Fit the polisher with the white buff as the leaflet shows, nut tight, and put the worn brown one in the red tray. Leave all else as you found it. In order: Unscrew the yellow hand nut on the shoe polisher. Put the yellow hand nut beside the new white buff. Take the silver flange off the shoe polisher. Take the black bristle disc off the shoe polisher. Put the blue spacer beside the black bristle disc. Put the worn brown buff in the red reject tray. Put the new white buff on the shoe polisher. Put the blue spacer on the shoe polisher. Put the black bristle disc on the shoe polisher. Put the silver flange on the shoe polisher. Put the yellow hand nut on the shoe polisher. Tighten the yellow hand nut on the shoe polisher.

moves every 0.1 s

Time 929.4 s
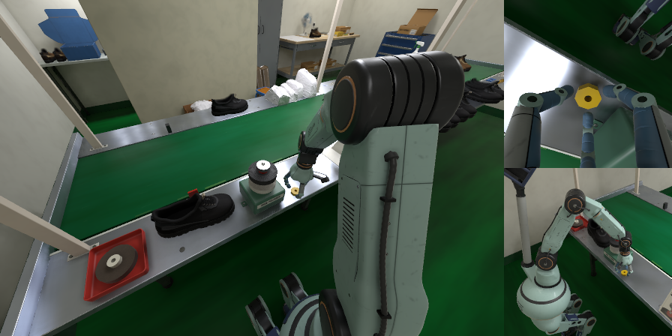C545 R548649363500600500413500451049t500468647i529517646m472516647e540525302

R500513500t500505500i496497500m505497500
R500508501t500505500i496497500
Rt500505500i496498500m505497500
R500500500t500505500i496498500m505497500
Rt500501499i499499499m502499499
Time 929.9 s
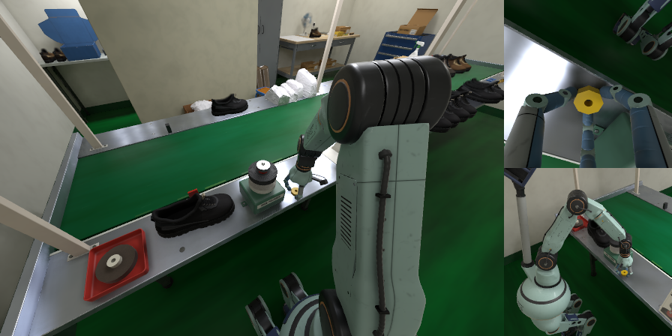C545 R548652363500600500413500451039t500473647i525514647m477514647e540526304

Rt500507497i492495497m509495496
Rt500511495i486492494m514492493
hold
hold
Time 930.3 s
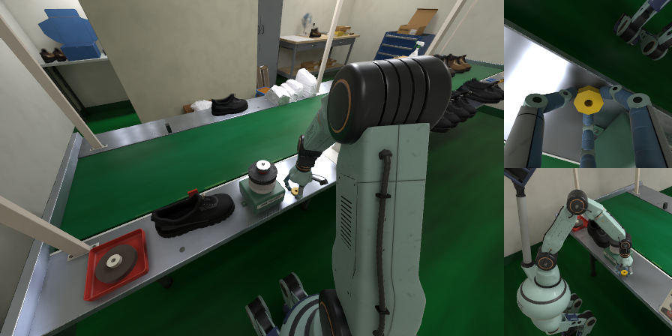C545 R548652363500600500413500451037t500474646i524514646m478513646e540526304

hold
R500499500
R500493500
R500486500501499500500
R500477499506495499500
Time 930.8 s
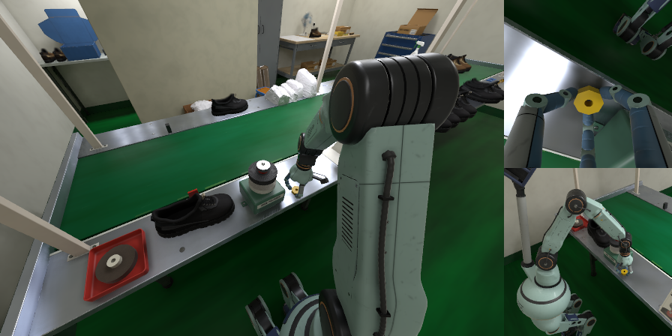C545 R548649363500600501413500450037t500474646i524514646m478513646e540525302

R500469499511490499500
R499462498513487499500
R499460498513486498500
R497460498514486497500
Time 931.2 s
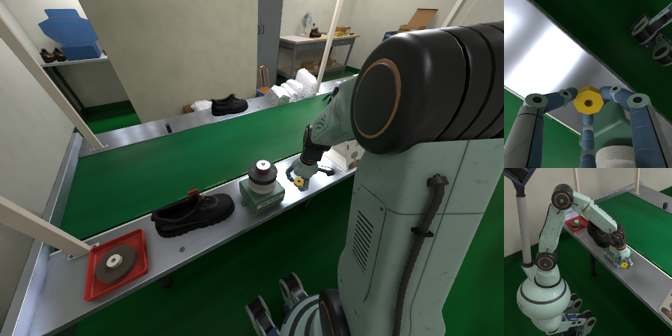C545 R548634363500598519423512437037t500474646i524514646m478513646e539517285

R494460497514487497500
R491460497514487496500
R488461497513487496500
R484463496513487497500
